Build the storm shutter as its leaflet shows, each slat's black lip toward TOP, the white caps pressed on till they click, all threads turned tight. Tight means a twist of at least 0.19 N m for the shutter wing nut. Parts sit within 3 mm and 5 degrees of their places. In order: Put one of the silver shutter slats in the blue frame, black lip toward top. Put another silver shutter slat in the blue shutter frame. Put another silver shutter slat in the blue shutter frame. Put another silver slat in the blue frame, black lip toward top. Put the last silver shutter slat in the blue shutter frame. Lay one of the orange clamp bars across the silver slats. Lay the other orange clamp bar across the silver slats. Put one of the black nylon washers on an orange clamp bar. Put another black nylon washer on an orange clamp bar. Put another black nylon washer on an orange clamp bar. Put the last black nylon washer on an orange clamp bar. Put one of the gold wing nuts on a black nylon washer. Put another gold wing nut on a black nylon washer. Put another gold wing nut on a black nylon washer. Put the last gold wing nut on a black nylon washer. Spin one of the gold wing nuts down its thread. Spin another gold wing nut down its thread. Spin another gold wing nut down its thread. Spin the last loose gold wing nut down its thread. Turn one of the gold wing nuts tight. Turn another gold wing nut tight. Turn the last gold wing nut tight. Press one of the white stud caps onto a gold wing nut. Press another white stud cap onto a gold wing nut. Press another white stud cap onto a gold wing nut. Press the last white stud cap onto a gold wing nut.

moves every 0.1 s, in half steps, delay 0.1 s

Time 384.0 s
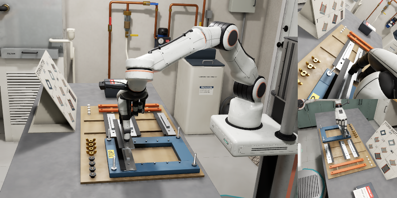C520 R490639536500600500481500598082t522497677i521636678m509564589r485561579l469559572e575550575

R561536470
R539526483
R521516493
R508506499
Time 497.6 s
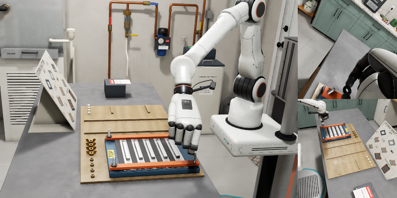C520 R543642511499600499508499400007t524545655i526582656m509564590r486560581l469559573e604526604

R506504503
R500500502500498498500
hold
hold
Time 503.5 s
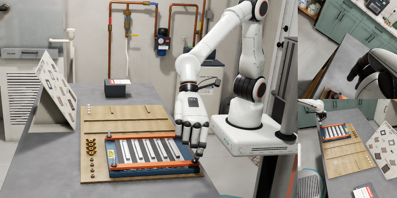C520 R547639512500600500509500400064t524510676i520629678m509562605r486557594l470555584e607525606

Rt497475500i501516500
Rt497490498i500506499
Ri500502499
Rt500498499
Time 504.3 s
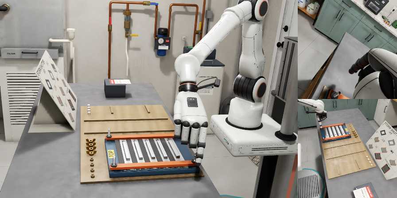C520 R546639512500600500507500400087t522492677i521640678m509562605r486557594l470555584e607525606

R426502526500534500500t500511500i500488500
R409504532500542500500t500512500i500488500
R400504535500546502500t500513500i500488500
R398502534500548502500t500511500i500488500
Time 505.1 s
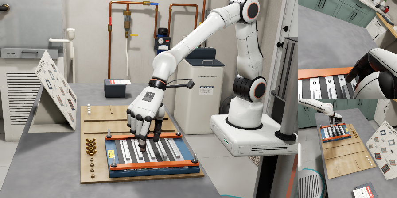C520 R506642525502600500446501416042t522522677i521607678m509562605r486557594l470555584e598528605

R396502534501548504500t500499500
R398502536501548504500t500503499i500494499m500500498r500501497l500501498
R400502535501546506500t500502500i500498500m500500501r500500499l500500501
R398500534501546506500t500502500i500499500m500500501l500500501
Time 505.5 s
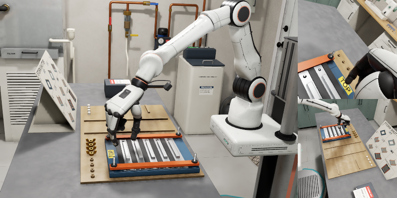C520 R483643532502600500419502441033t522527676i522601678m509562604r486557593l470556583e589531602

R398502534501548504500t500505500i500496500m500500499r500500499l501500499
R405504533501546504500t500501500i499500500m500501500r500500501l501500500
R415506529503540505500t500504499i500497499m500500499r500500499l500500499
R438508522503528505500t499500500i500502500m500500501r500500501l500500501
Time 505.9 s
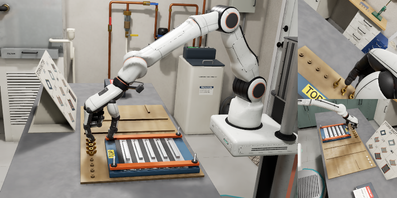C520 R459645540502600499403502475029t522531676i521600678m509562604r486557593l470555584e575539597

R466510511501516504500m500500501
R487506506t500499501
R497500504501502504500
R502498502
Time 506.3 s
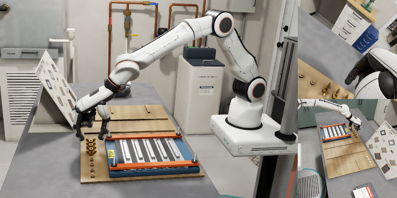C520 R454647541501600499402501482030t521531677i522602678m509562605r486557593l470556585e572542596

hold
hold
hold
hold
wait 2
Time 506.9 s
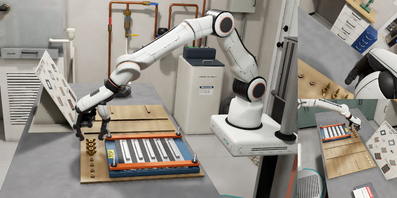C520 R454647541500600500402500482030t521531677i522602678m509562605r486557593l470556585e573541595

R502502500
R502510498
R503520496
R501526496
R500526498
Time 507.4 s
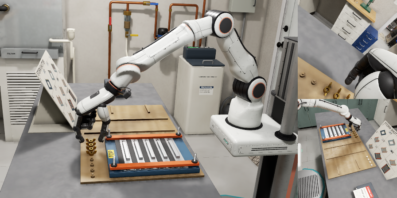C520 R455649541500600500402500482030t521531677i522602678m509562605r486557593l470556585e572542595

R502522498
R502516500
R502516502
R502512502
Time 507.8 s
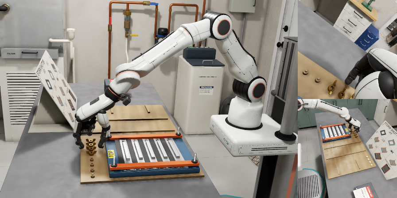C520 R454655540500600500402500482030t521531677i522602678m509562605r486557593l470556585e570544593

R502506502
hold
Rt500504500i500498500
Rt500507500i500496500
hold
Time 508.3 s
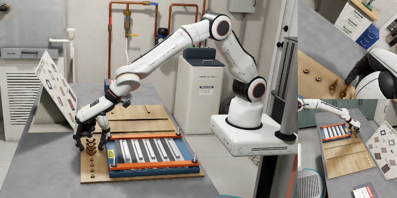C520 R455656540500600500402500482029t521532677i522601678m509562605r486557593l470556585e569544593

Rt500506499i499496500
Rt500506499i499496500
Ri500495500
Rt500498500i500495500
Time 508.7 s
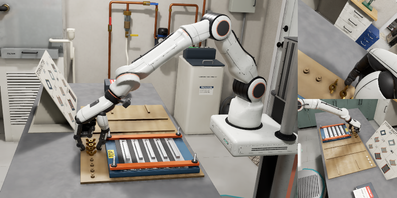C520 R454656540500600500402500482020t521538676i521597678m509562605r486557593l470556585e569544593

Rt500498500i500494500
Rt500501500i500498500
Rt501506499i501494498m500500499r500500499l500500499
Rt501511498i501490497m500499495r500500496l501500496
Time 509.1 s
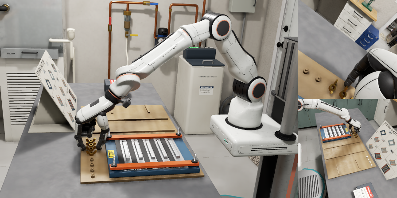C520 R454656540500600500402500482020t521537677i521594679m509562605r486557593l470556585e570544593

Rt501513497i502488497
R502500502m500500495r500500496l501501496
Ri501489497m500500495r500500496l501501496
Rr500500496
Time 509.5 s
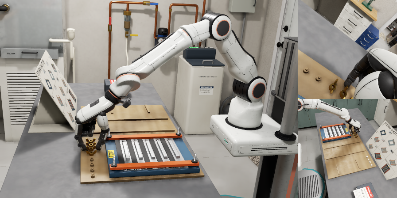C520 R454656540500600500402500482017t522539676i522592678m509561599r486557588l470556580e570544593

Rm500500496r500501496l500501497
Rm500500496r499501496l500501497
R502498502
R502490502m500501496r499501497l500501497
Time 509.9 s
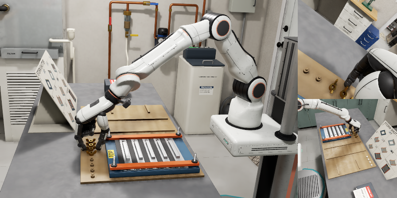C520 R454656540500600500402500482017t521539676i522592677m509561593r486558583l470558575e570544593

R506478503500498500500
R519456507500490500500
R539444513500480500500m500502498r500502498l500501499
R556440520500472500500
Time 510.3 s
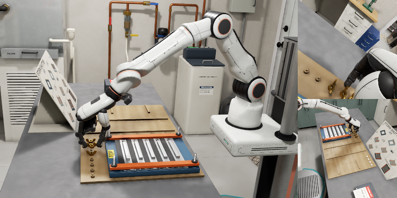C520 R457650541500600500403500477017t521539676i521592677m509562590r486558581l469559573e575540597

R567446523500466500500
R573450524500462498500
R575454525498462498500
R576458523499462496500
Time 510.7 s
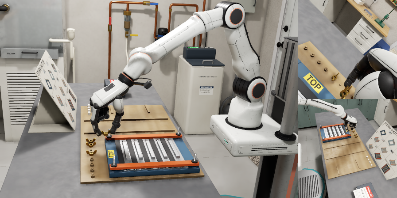C520 R469640545499600501410499456018t521539676i521592677m509564589r486560580l469559572e585533603

R581466525499460496500
R585472526499456496500
R589478528499452496500
R597486532499448496500
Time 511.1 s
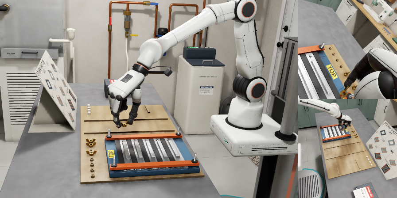C520 R487633550498600500427499431018t521539676i521592677m509564589r486560580l469559572e598527611

R603496532501448496500
R606502533501446496500
R610504533501444494500
R608506535501444494500
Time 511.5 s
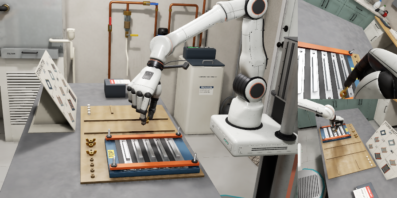C520 R508631557497600500460499408018t521539676i521592677m509564589r486560580l469559572e610524616

R601510532501446494500
R593516531501452494500
R569516524501464494500
R541514514501478494500
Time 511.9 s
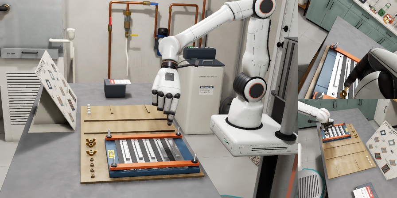C520 R532634564497600499501499400018t521539676i521592677m509564589r486560580l469559572e620523619

R519510507501488494500
hold
hold
hold
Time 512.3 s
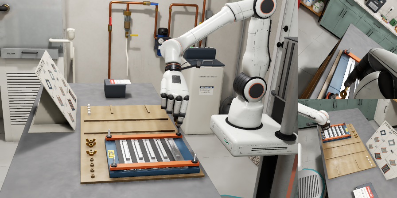C520 R536636565499600499509499400018t521539676i521592677m509564589r486560580l469559572e619523619

R500500502502500498500
R502500502
R507502505
R513506508
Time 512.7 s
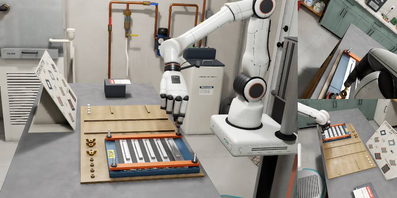C520 R536636565500600500509500400018t521539676i521592677m509564589r486560580l469559572e618523619

R513510508
R509510505
R504508501
R500506498
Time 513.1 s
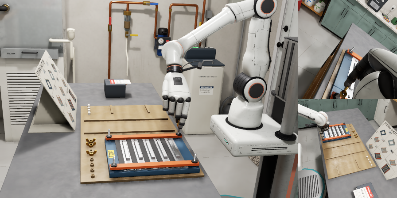C520 R539638566500600500509500400018t521539676i521592677m509564589r486560580l469559572e619523619

R498506498
R498508498
R500508500
R502506502
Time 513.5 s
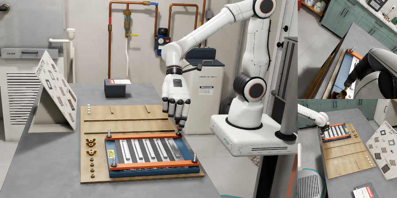C520 R538640566500600501509501400018t521539676i521592677m509564589r486560580l469559572e618523618

hold
hold
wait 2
R500500500
hold
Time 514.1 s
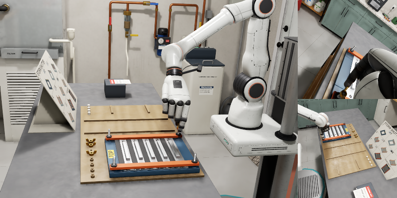C520 R538640566500600500509500400018t521539676i521592677m509564589r486560580l469559572e618523618

hold
hold
R500502500
R500506500
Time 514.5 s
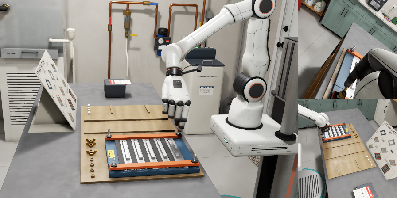C520 R538641566500600500509500400018t521539676i521592677m509564589r486560580l469559572e617523618

R502510500
R502514500
R500516500
R500514502
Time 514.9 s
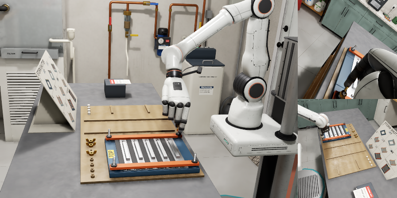C520 R538643566500600501509500400018t522539676i521592677m509564589r486560580l469559572e616524618

R500510502
Rt500512497i502491498r500502499
R500500500t500513497
hold
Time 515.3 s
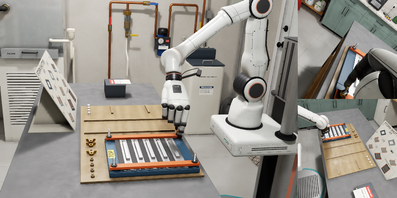C520 R538645566500600500509500400017t522539676i522591677m509564589r486561579l469559572e615524618

hold
Rt500506498i500496499
Rt500499500i499500500
Ri500501500
Rt500499500i500502500
Rt500499500i501502500
Rt500498500i500503500
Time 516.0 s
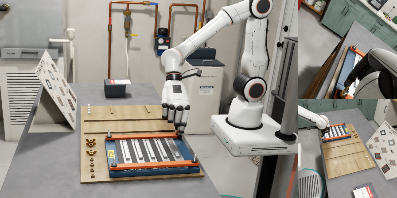C520 R538645566500600500509500400021t522537676i522593677m509564589r486561579l469559572e615524618

Rt500495500i500505500m500498506r500498505l501497503
Ri499505500m500497510l500498504
Ri500504500m500497511r500497509l501498508
Ri500503501m499500509r500499506l501500505
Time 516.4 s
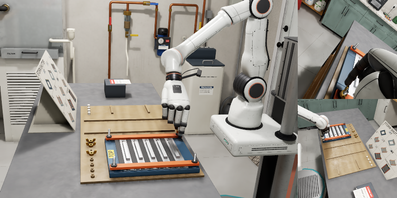C520 R538645566500600500509500400027t521532676i522599677m509561598r486559585l469557577e615524618

R502494502m499501506r500500505l501500503
R502486502r500500503l500500502
R500474502t500506500i500495500m500501502r500499505l501499504
R500464500t500511501i500489500
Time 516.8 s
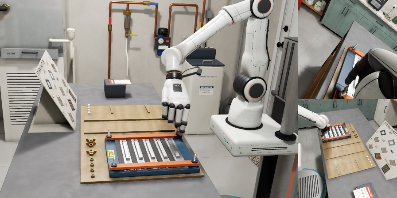C520 R538642566500600500509500400027t522533676i522601678m509562604r486558592l469556582e617523618

R492466497t500511500i500488500m500500501
R479478493498500500500t500506500i500493500
R456492484t500504499i500495499m500500499r500500499
R431500474498498500500t499500500i500497500m500500501r500499500
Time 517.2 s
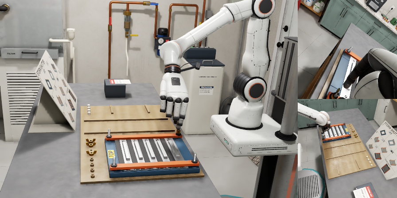C520 R535637564500600499509500400012t522543677i522590678m509562605r486557594l470556584e617523618

R412504468t500503500i500497500m500500501
R406506465498498500500i500497499m500500501
R404506463496496501500t501508498i501492497m500500496r500501497l500500497
R402506462t499500500i500499500m500500499r500501500l500500501
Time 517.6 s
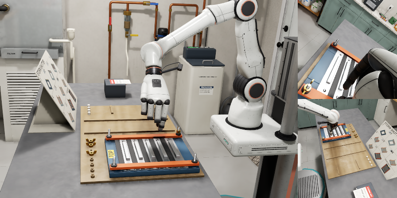C520 R513639556501600498512498401004t522548676i523583677m509562604r486557593l470556583e593528612

R400504464496498501500t500503499i500498500m500500499r500500499l500500499
R400504464495498503500t500506499i500495499m500500496r499500496l500501497
R400504464495498503500t500499501i499503501m500500502r500500501l500500501
R404504463m500500503r500500503
